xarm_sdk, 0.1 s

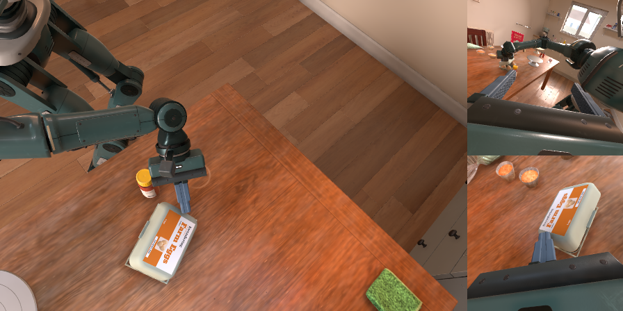R 500 -516 111, 20 -64 -74, -95 -31 1, 0. L 394 85 361, -35 -93 -8, -93 34 11, 110. Camera 562 -708 766, 5 45 -89, 99 6 9
right.set_servo_cartesian([500.0, -516.4, 111.1, 179.4, -41.9, -71.3])
right.set_gripper_position(0)
left.set_servo_cartesian([393.8, 85.0, 360.8, 127.0, -82.1, -57.3])
left.set_gripper_position(850)

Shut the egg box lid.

right.set_servo_cartesian([478.4, -509.2, 100.9, 179.4, -36.2, -72.8])
left.set_servo_cartesian([393.8, 84.9, 360.8, 127.2, -82.1, -57.5])
